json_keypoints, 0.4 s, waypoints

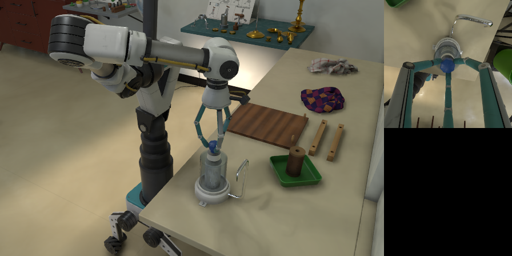R 424 -208 201, 0 0 -100, -24 -97 0, 31, tips 0 -24 202, 19 11 202, -17 11 202. Camera 824 -939 806, -46 70 -55, 83 55 0
{"arm": {"points": [424.5, -208.0, 320.7, 430.5, -183.5, 200.6, 418.1, -233.3, 200.8], "thumb": [0.0, -23.6, 202.3], "index": [19.1, 10.6, 202.2], "middle": [-17.3, 11.4, 202.4]}}

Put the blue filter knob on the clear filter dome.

{"arm": {"points": [424.7, -208.2, 318.7, 442.1, -202.5, 198.6, 406.4, -214.3, 198.8], "thumb": [0.0, -17.0, 200.9], "index": [11.4, 5.9, 200.0], "middle": [-12.6, 7.2, 200.8]}}
